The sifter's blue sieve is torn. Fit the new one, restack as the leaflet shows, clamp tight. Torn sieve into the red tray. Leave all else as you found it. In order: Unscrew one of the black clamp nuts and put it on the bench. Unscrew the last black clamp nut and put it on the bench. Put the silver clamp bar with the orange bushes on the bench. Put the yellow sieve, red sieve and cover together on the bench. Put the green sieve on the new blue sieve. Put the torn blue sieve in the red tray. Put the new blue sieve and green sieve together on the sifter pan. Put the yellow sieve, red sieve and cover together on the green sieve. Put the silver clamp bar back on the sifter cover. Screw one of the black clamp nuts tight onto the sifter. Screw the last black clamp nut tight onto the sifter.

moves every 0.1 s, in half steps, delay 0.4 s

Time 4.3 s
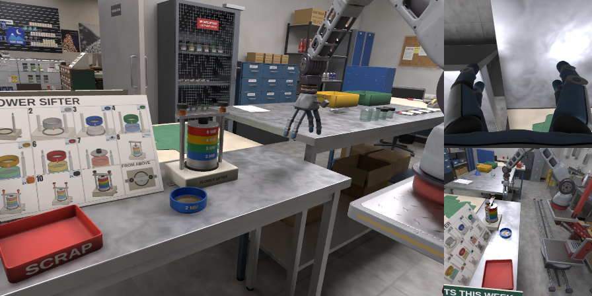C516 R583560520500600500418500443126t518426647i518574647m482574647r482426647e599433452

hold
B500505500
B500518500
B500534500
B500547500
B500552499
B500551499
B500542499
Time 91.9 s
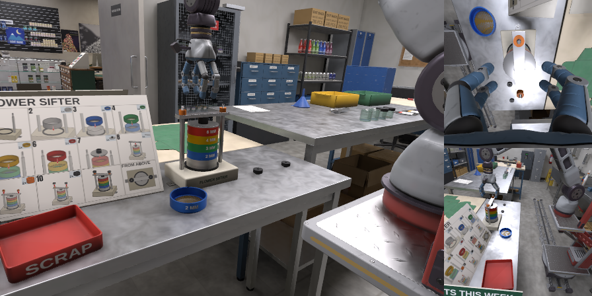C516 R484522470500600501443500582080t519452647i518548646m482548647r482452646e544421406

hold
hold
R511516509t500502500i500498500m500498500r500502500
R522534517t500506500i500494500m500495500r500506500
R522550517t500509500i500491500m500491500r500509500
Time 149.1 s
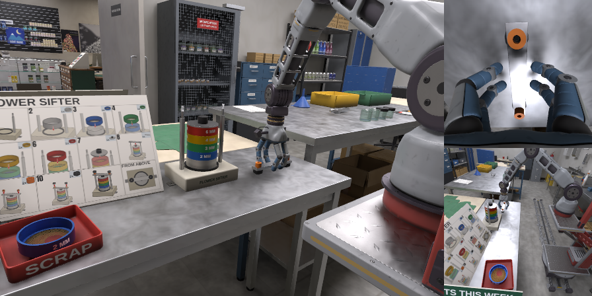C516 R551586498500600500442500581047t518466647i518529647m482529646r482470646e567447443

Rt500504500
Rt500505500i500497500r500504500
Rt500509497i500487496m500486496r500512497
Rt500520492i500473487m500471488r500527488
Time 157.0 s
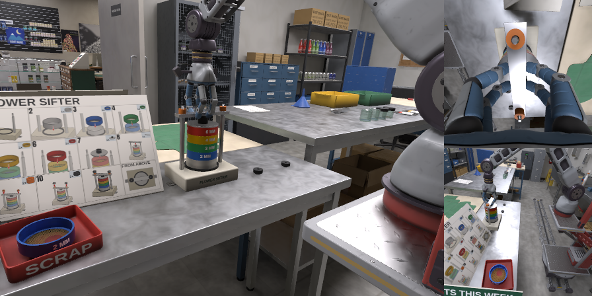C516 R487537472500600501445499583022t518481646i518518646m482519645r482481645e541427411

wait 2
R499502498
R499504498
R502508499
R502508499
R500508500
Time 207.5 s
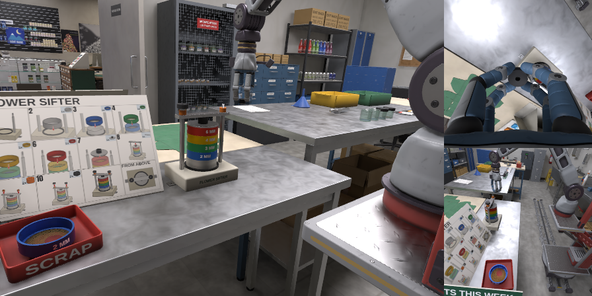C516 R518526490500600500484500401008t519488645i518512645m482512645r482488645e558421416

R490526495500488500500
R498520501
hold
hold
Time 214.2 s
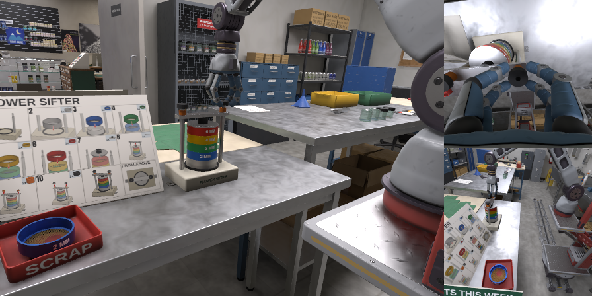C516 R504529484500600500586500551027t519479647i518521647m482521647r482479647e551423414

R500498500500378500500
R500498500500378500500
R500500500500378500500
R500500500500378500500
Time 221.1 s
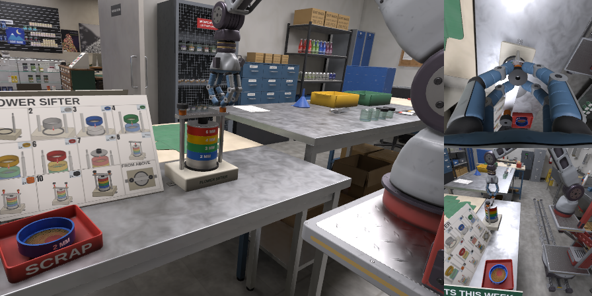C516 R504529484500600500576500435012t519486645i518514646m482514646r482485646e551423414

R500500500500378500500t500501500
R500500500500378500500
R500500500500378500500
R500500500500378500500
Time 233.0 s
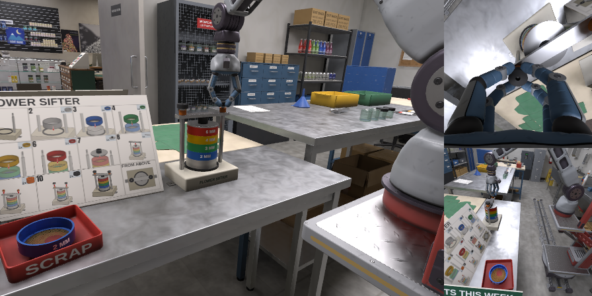C516 R504530484500600500400500507009t519488645i518512645m482513645r482487646e551423415

R499498498500622500500
R499498498500622500500
R499498498500622500500
R500498500500622500500
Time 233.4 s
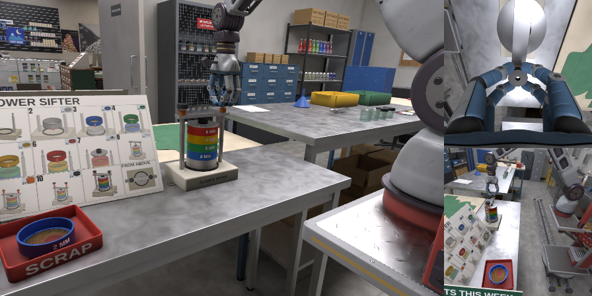C516 R504530484500600500443500582008t519488645i518512645m482513645r482487646e551424415

R500498500500622500500
R499498498500622500500
R499498498502622499500
R499498498502622499500
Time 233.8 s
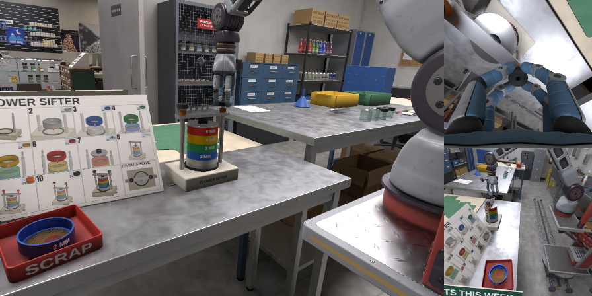C516 R504530484500600500529500596008t519488645i518512645m482513645r482488646e551423415

R499498498500622500500
R500498500500622500500
R500498500500622500500
R499498498500612500500
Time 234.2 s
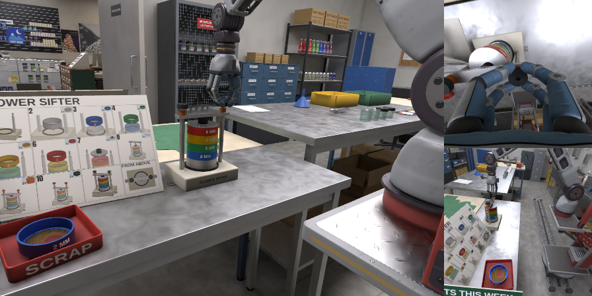C516 R504530484500600500593500537008t519488645i518512645m482513645r482488645e551423415

R499498498500572500500
hold
R499498498500504500500
hold
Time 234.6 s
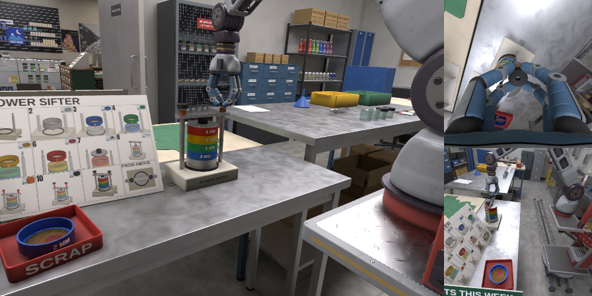C516 R504530484500600500592500461008t519488645i518512645m482513645r482488645e551424415

hold
Rt499504498i500492496m500492496r500508496
Rt499497500i500502499m500501499r500499499
Rt499492501i500508501m500507501r500492501
Rt499492501i500509501m500508501r500492501
R500498500t500493501i500509502m500507502r500492501
R501500502500490500500t500497501i500504501m500504501r500496501
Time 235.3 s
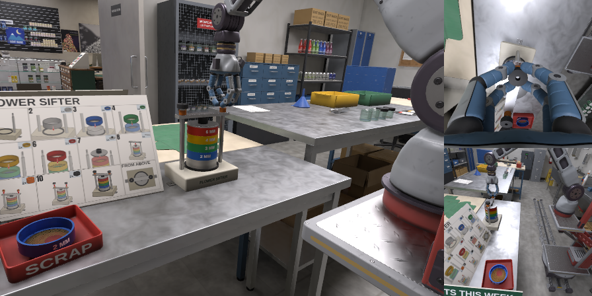C516 R504530484500600500575500434008t519488645i518512645m482513645r482488646e551423415

R500502500500448500500m500501500r500499500
R500502500500404500500t500501500i500499500
R500500500500384500500
R500500500500380500500
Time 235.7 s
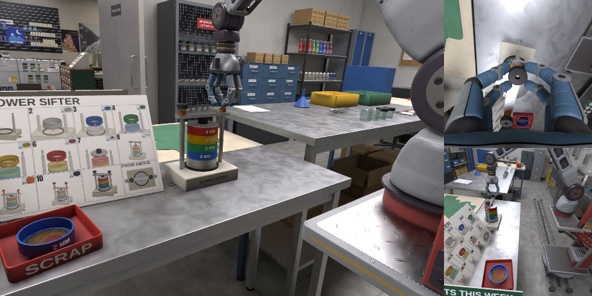C516 R504530484500600500575500434025t518479646i518520646m482520646r482480646e551423414

R500500500500378500500
R500500500500378500500
R500500500500378500500
R500500500500378500500
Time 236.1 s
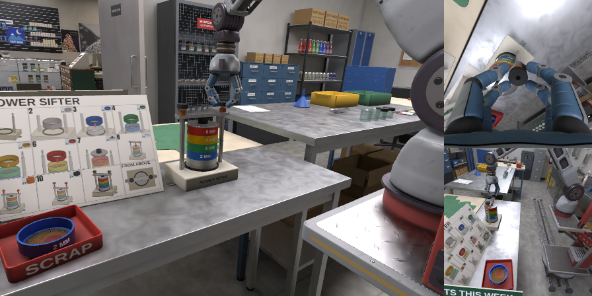C516 R504530484500600500599500486027t518479647i518521647m482521646r482479646e551423415

R500500500500378500500
R500500500500378500500
R500500500500378500500
R500500500500378500500
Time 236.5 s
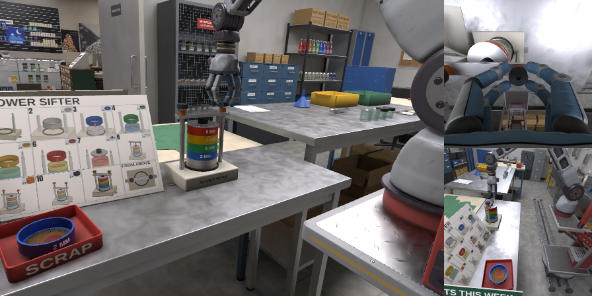C516 R504530484500600500573500568026t518479647i518521647m482521646r482479646e551423414

R500500500500380500500
R500500500500380500500
R500500500500378500500
R500500500499378498500
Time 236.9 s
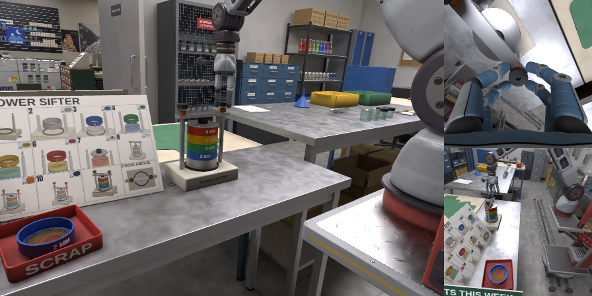C516 R504530484500600500492500600026t518479647i518521647m482521646r482479646e551423414

R500500500499378498500
R500500500500378500500
R500500500500378500500
R500500500500378500500
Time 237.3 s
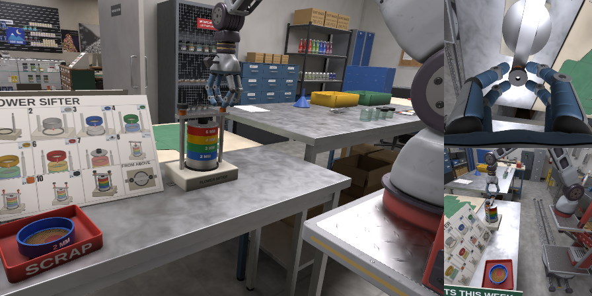C516 R504530484500600500424499565026t518479647i518521647m482521646r482479646e551423414

R500500500500378500500
R502500499500380500500
R500500500499380498500
R500500500499378498500
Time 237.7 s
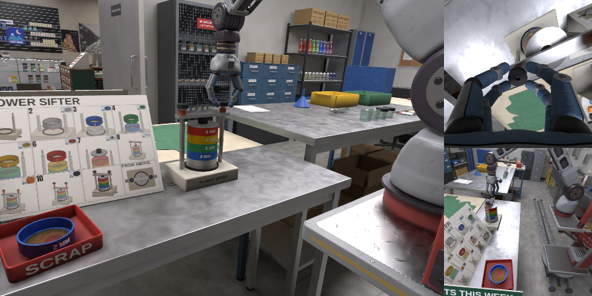C516 R504530484500600500404500470026t518479647i518521647m482521646r482479646e551423414

R500500500500378500500
R500500500500386500500
R500500500500428500500
R500500500500472500500
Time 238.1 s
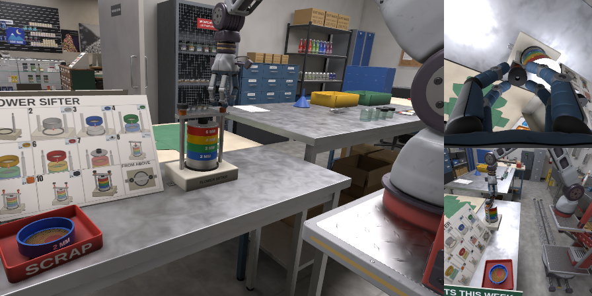C516 R504530484500600500463500407026t518479647i518521647m482521646r482479646e551423415

hold
hold
R500500500500502500500t500502500i500498500m500499500r500501500
Rt500505500i500495500m500496500r500504500
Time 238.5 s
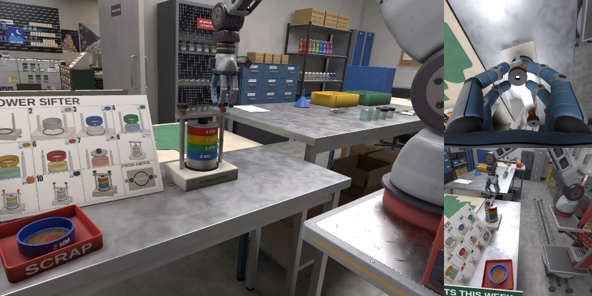C516 R504530484500600500537500407026t518479647i518521647m482521646r482479646e551423415

Rt500505500
R500500500500510500500t500505500i500495500m500496500r500504500
R500500500500550500500t500505500i500495500m500496500r500504500
R500500500500594500500m500496500r500504500
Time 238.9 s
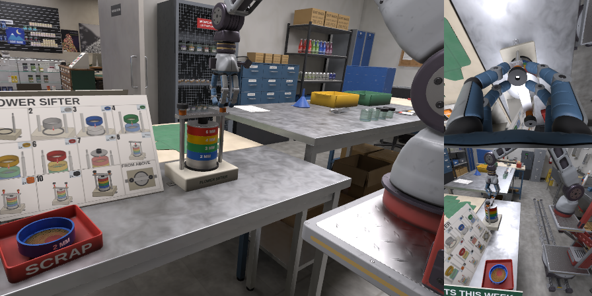C516 R504530484500600500539500408025t518479647i518521647m482521646r482479646e551423414

R500500500500616500500t500500499i500497500m500496500r500504500
R500500500500622500500t500504498i500496498m500496498r500504498
R500500500500622500500t500509496i500488495m500489495r500511495
R500500500500622500500t500515494i500482491m500483492r500517492
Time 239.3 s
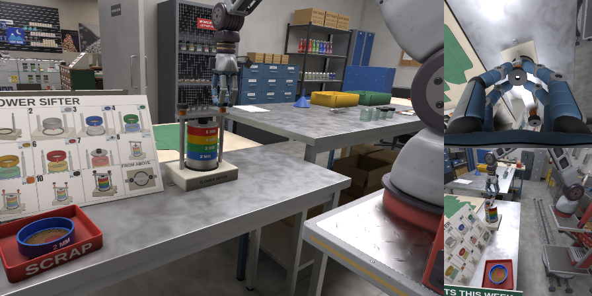C516 R504530484500600500524500403014t518485647i518515647m482516646r482483646e551423415

R500500500500622500500i500482491m500483492r500518492
R500498500500622500500
R500498500500622500500i500483492m500484493
R500498500500622500500
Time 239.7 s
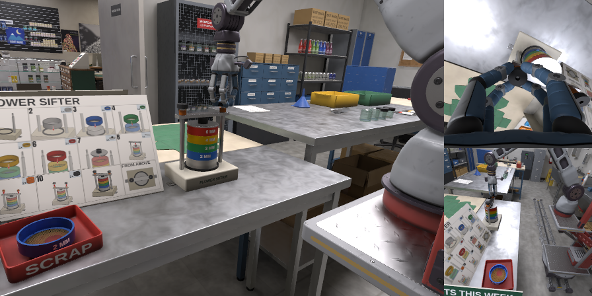C516 R504530484500600500441500419009t519487646i518512646m482514646r482486646e551423415

R500498500500622500500
R500498500500622500500
R500498500500622500500
R500498500500622500500
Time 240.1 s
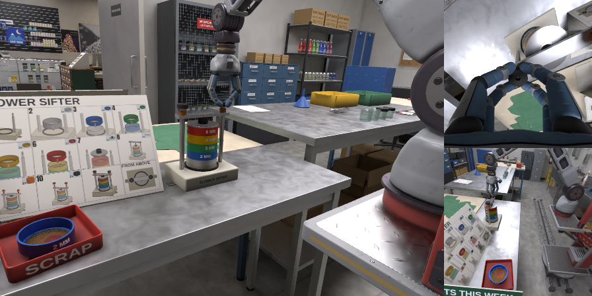C516 R504530484500600500400500496005t519490645i518511645m482512645r482488645e551424415

R500498500502622499500
R502498499502622499500
R502498499500622500500t499507497i500488495m500490496r500511496
R500498500501622502500m500488496
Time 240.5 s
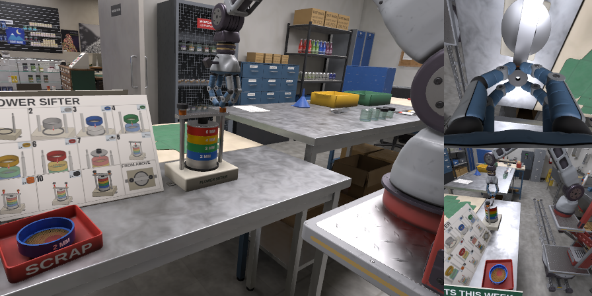C516 R504530484500600499434501575005t519490645i518511645m482512645r482488645e551424415

R500498500500622500500t499509496i500486494m500486494r500513494
R499498498500624500500t499511495i500484493m500484493r500515493
R502500499500624500500t500512495i500483492m500483492r500515493
R502500499500618500500m500482492
